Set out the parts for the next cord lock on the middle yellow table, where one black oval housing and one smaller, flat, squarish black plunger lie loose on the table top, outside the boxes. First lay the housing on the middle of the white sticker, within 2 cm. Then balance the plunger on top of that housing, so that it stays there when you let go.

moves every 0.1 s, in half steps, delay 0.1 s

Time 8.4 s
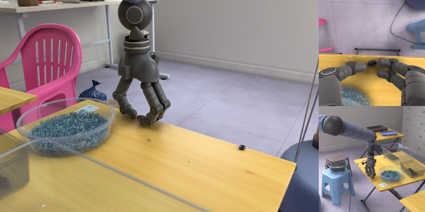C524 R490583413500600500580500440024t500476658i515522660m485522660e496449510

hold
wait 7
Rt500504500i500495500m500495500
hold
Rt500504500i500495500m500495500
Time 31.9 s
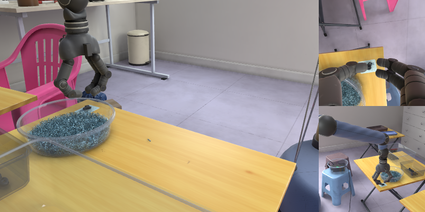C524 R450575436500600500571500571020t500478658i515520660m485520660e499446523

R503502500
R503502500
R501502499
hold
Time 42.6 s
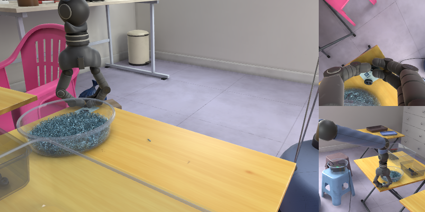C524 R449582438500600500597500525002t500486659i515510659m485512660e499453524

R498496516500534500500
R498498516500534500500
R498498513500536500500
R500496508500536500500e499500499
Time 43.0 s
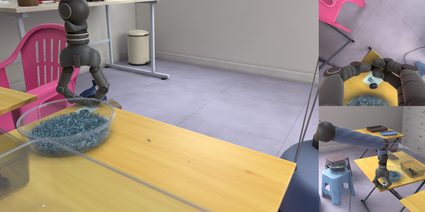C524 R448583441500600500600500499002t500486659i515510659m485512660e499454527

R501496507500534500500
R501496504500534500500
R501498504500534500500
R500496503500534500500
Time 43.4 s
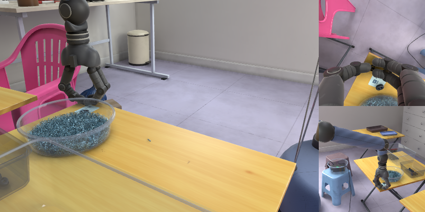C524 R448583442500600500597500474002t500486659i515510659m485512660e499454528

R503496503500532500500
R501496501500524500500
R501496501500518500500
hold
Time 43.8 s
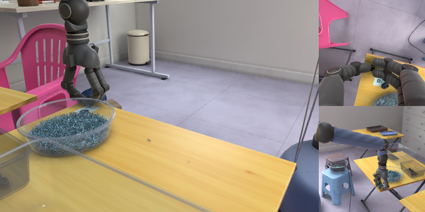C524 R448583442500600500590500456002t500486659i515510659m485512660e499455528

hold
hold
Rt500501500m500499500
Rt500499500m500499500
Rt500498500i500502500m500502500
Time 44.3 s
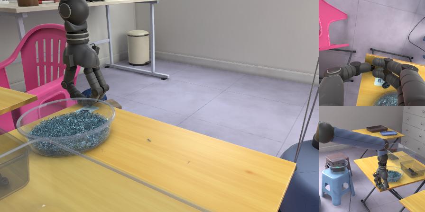C524 R448583442500600500589500455002t500486659i515510659m485512660e500455528

Rt500497500i500503500m500503500
Rt500495500i500507500m500506500
Rt500494500i500508501m500506500
Rm500505500
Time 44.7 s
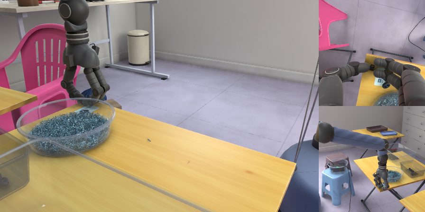C524 R448583442500600500590500455013t500481659i515516659m485517660e500455528

hold
hold
Ri500501500
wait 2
R503492500501498501500
R503488500501492501500
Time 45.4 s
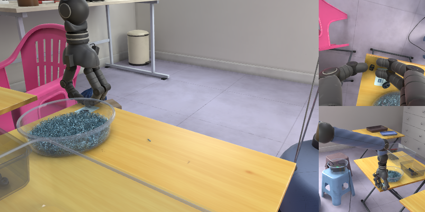C524 R448583442500600500590500456018t500479659i515519660m485520660e499454528

R503484497500482500500
R503480492500474500500
R506480480500468500500
R510488468500466500500e492490469
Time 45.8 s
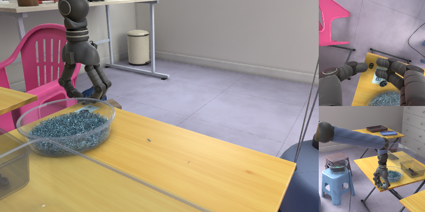C524 R448580441500600500595500469018t500479659i515519660m485520660e499453527

R510494462500464500500
R510496462500464500500
R510498470500464500500
R507498476500464500500
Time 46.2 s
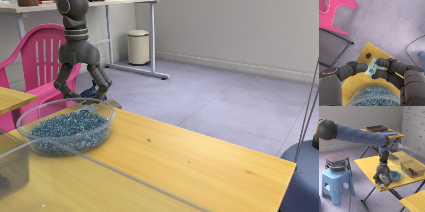C524 R450579434500600500600500495018t500479659i515519660m485520660e498452521

R506498483500466500500
R504496487500468500500
R504496490499472501500
R504496493499478501500
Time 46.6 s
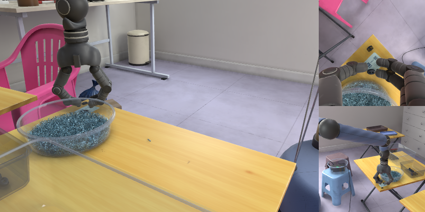C524 R451579430500600500598500519018t500479659i515519660m485520660e497451518

R503496497500486500500
hold
R501496499
hold
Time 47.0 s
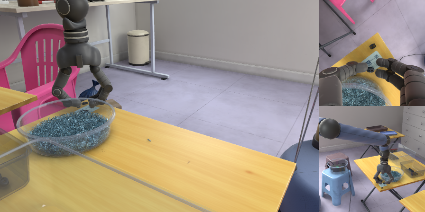C524 R451579429500600500596500528018t500479659i515519660m485520660e497451518

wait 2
R501498499t500497500i500504500m500503500
R503500494501498501500
R503500492i500503500m500503500
R504500490500498500500
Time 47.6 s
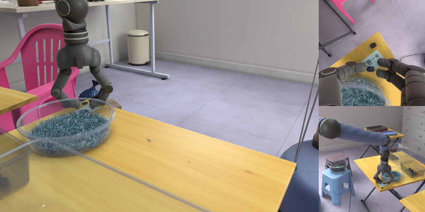C524 R451580428500600501596500528024t500476659i515523660m485522660e497451516

R503502492500498500500
R502504493
R501506496499498501500
R503506497
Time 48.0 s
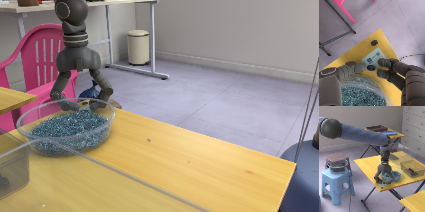C524 R451582427500600501596500529025t500476659i515523660m485523660e497452515

R503504500
R501502499500500500500e497498489
R503502500
R501496501
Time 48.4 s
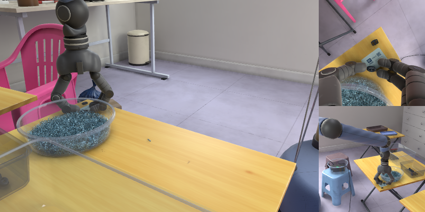C524 R451583426500600500595500530024t500476659i515523660m485523660e497452514

hold
hold
R503496500
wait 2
R503496500t500505500i500496500m500496500
Rt500506500i500495500m500495500
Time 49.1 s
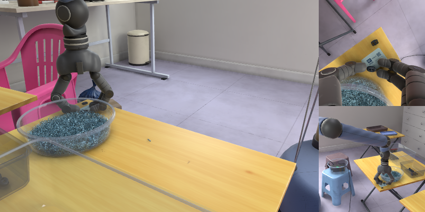C524 R451583426500600500595500530024t500476659i515523660m485523660e497452514

Ri500495500m500495500
Rt500503500i500495500m500500499
Rt500503500i500495500m500501500
Rt500498500i500495500
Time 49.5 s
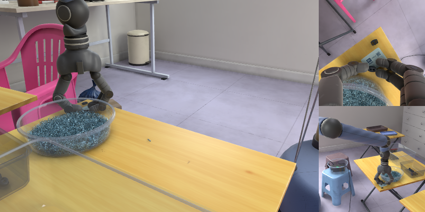C524 R451583426500600500595500530014t500482659i515517660m485520660e497452514

Rt500497500i500495500
Ri500495500
Ri500495500
Ri500495500
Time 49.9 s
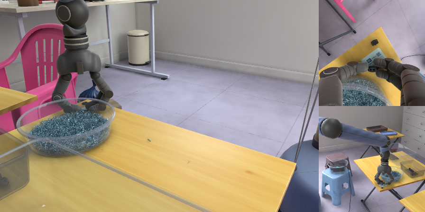C524 R451583426500600500595500530014t500479659i515511660m485521660e497452514

Rt500502499i500500499m500498499
Rt500503499
Ri500502500
Rm500499500
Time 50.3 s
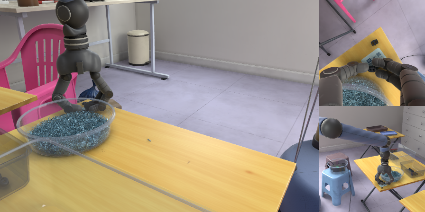C524 R451583426500600500595500530011t500481658i515509659m485520660e497452514

hold
hold
Rm500499500
Ri500499500
R501496501t500501500
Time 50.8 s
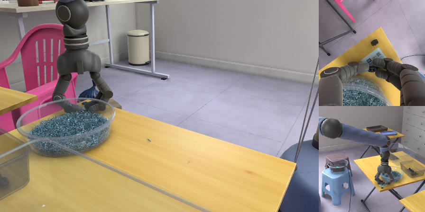C524 R451583426500600500595500530010t500482658i515509660m485519660e497452514

R503496503
R503496506500506500500
R503496509500514500500
R504496513500520500500t500501500
R505496517500526500500
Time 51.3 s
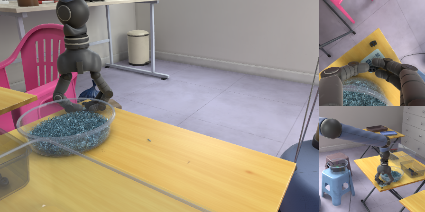C524 R451583428500600500597500523010t500482658i515509660m485519660e497452516

R504496518500530500500m500498500
R504498518500532500500
R504498513500532500500
R504498510500532500500t500501500
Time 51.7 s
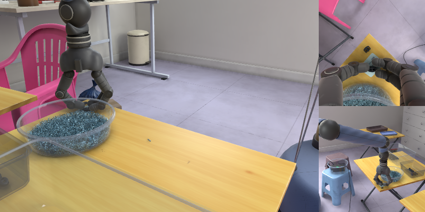C524 R452583431500600500600500502009t500482658i515509660m485518660e498453520

R503496506500530500500i500499500
R504496504500528500500t500501500
R503496503500524500500
R503496503500518500500t500501500m500499500
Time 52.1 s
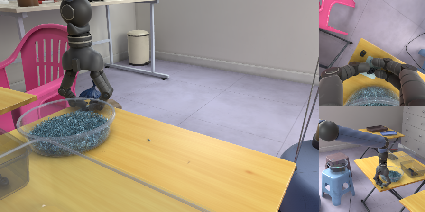C524 R452583433500600500598500480007t500483658i515508660m485517660e498454521

R501496501t500505500i500498500m500495500
hold
Rt500505500m500495500
Rt500498500i500506500m500499500
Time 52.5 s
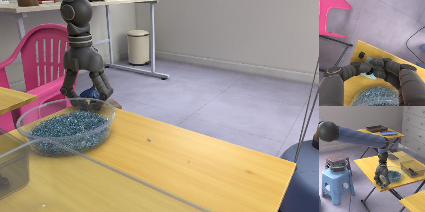C524 R452583433500600500597500475000t500488658i515507660m485514660e498454521

Rt500489501i500513501m500507500
Rt500487501m500508500
Rt500493500m500506500
Ri500503500m500502500
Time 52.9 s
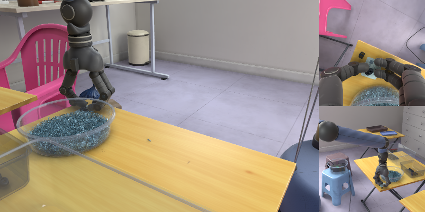C524 R452583433500600500597500475018t500478659i515518660m485519660e498454521

hold
Rt500501500
hold
Rt500501500
R501494501500496500500
R501492501500490500500
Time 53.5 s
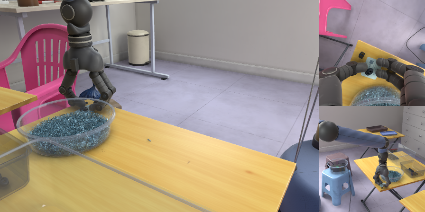C524 R452583433500600500597500476019t500478659i515519660m485520660e498454521

R503490500500480500500
R503486500499472501500
R501482501499468501500
R501478504500466500500
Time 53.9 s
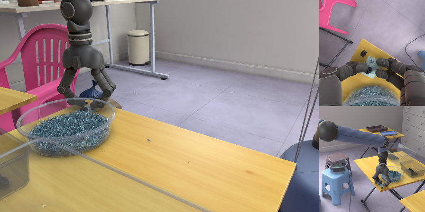C524 R452581433500600500600500494019t500478659i515519660m485520660e498454523

R500474508500466500500
R497474514500466500500
R496480518500466500500
R496488518500466500500
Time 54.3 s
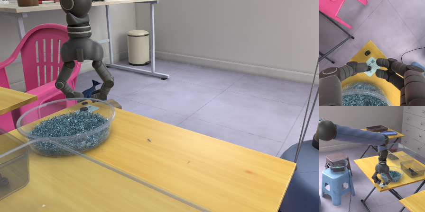C524 R451576436500600500598500519019t500478659i515519660m485520660e499452525

R496494518500466500500
R496496516501464501500e500496503
R498498513501464501500e499494501
R498498510500466500500e499494501
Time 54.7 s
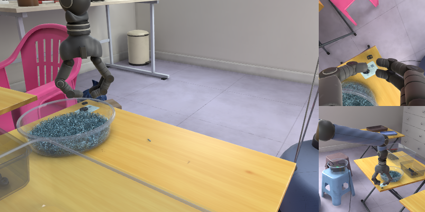C524 R450576439500600500590500544019t500478659i515519660m485520660e499451527

R500498508500466500500
R500498506500468500500
R500498503500474500500
R501498501499480501500
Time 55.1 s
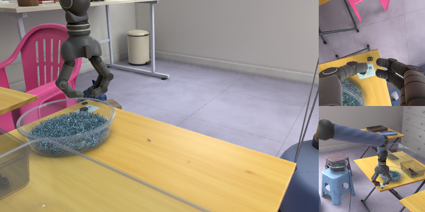C524 R450577440501600500578500563019t500478659i515519660m485520660e499450528

R503498500499488501500
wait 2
Rt500502500i500499500m500498500
R500498500t500502499i500499499m500499499
R499502499500498500500t500501500i500499500m500499500
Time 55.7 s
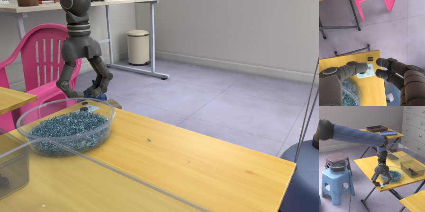C524 R450577440500600499574500567017t500479659i515519660m485519660e500451528

R499506499t500501499i500498499m500499499
R499508499t500504498i500496499m500497499
R497508500t500506497i500495498m500495498
R500506500t500499501i500501501m500500501
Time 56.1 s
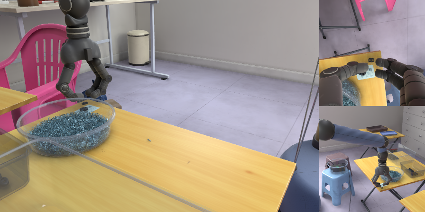C524 R449579440500600500573500568012t500482657i515516659m485517659e499451527

R503506500
R503508500
R501508501
R500506500
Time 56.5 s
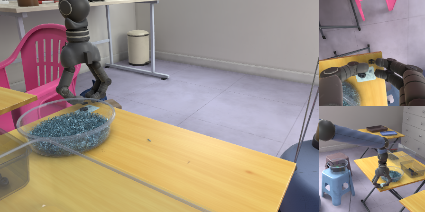C524 R449581440500600500573500568014t500481658i515518660m485518660e499452526

R501504499
R503502500
R501500501
R501496501
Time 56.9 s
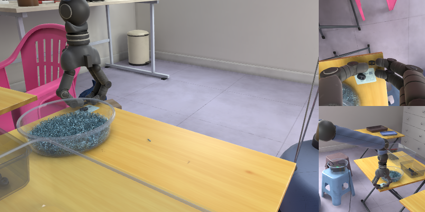C524 R449583440500600500573500568015t500480658i515518660m485518660e499452526

hold
hold
R503496500
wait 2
Rt500505500i500495500m500495500
hold
Ri500495500m500495500
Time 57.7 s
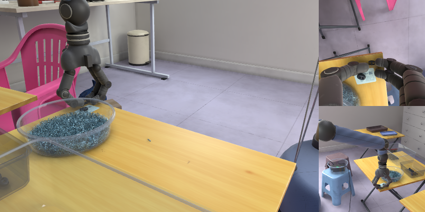C524 R449583440500600500573500568009t500483659i515515660m485515660e499452526

Rt500499500i500499500m500495500
Rm500495500
Rm500495500
R501498501t500502499i500498499m500500499
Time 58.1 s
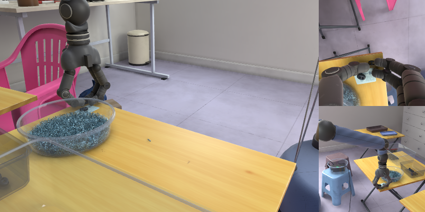C524 R449583440500600500573500568007t500483659i515514660m485509660e499452526

Rt500504499i500497499m500500499
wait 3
R503500500
hold
hold
R503496500
hold
R501490501500506500500
R503480500501514501500
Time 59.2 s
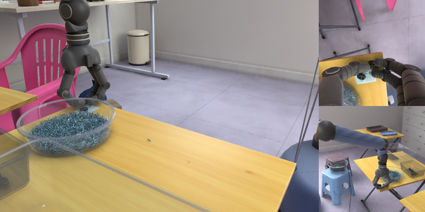C524 R449583440500600500574500568006t500484659i515515661m485509659e499452526

R503466497501522501500
R504458490500528500500
R506460477500532500500
R508466462500536500500
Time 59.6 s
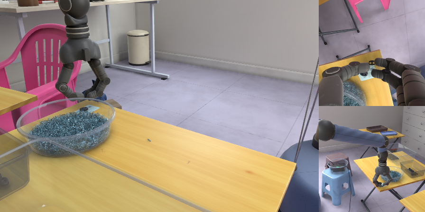C524 R449576439500600500584500554006t500484659i515515661m485509659e499451526

R509480458501534499500
R508490465501532499500
R506496472500526500500
R506496480500518500500
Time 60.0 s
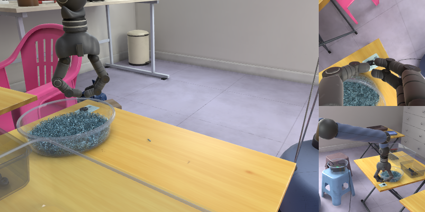C524 R450573430500600501595500532006t500484659i515515661m485509659e498451520

R504496487
R503498492500502500500
R501498496
hold
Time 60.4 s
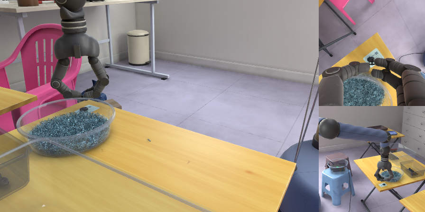C524 R451573428500600501596499526006t500484659i515515661m485509659e497451518

hold
R503496500
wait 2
R501498499
R501502499
R501510499
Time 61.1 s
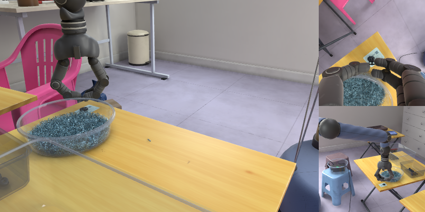C524 R451574427500600500596499527006t500484659i515515661m485509659e497451518

R499518499
R500520497e496504484
R500518497
R501512499
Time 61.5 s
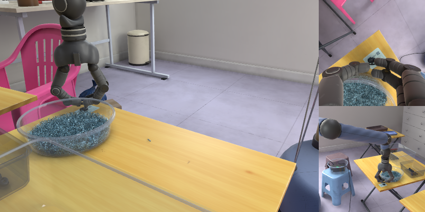C524 R450578427501600501596499527006t500484659i515515661m485509659e497452516

R501508501
hold
hold
hold
R501498501
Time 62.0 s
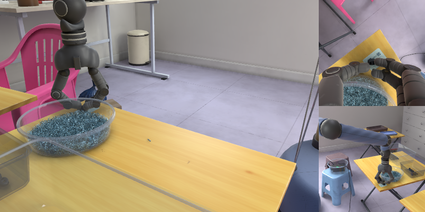C524 R450580427500600501596500527006t500484659i515515661m485509659e497453515

hold
R501498501
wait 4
R501498501
hold
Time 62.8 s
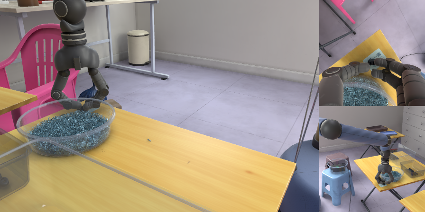C524 R450580427500600500596500527006t500484659i515515661m485509659e497453515

hold
R503496500
hold
R503498500
hold
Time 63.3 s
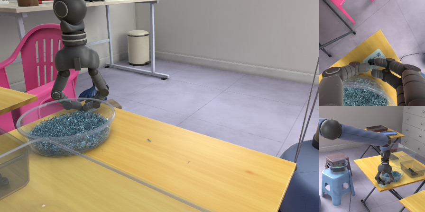C524 R450581427500600500596500527006t500484659i515515661m485509659e497453515

R501496501
hold
hold
hold
hold
